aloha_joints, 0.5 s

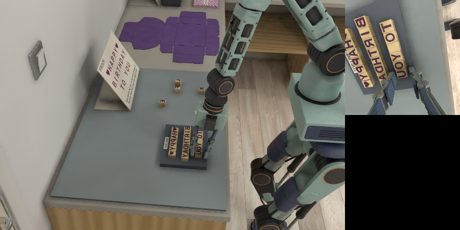R joints -14 34 5 131 -8 5 117, 412 143 854, 17 10 -98, -99 2 -16, 32. Torso joints 400. Base. Camera 437 1048 1793, 6 -75 -65, -100 -8 1
[-0.251, 0.585, 0.091, 2.284, -0.137, 0.085, 2.039, 0.23, 0.400, 0.000, 0.000, 0.000]

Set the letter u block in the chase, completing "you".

[-0.120, 0.309, 0.245, 2.309, -0.109, 0.348, 2.028, 0.53, 0.399, 0.000, 0.000, 0.000]
